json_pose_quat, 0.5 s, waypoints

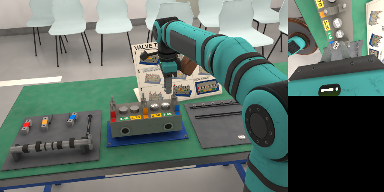R 600 160 988, 1 -1 -100, 99 11 1, 28. Camera -269 224 1500, 85 3 -53, 0 -100 -5
{"arm": {"position": [0.600, 0.160, 0.988], "rotation": [0.006, 0.669, 0.744, -0.001], "gripper": 0.028}}

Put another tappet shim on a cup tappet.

{"arm": {"position": [0.605, 0.286, 0.950], "rotation": [0.002, 0.668, 0.744, 0.002], "gripper": 0.000}}
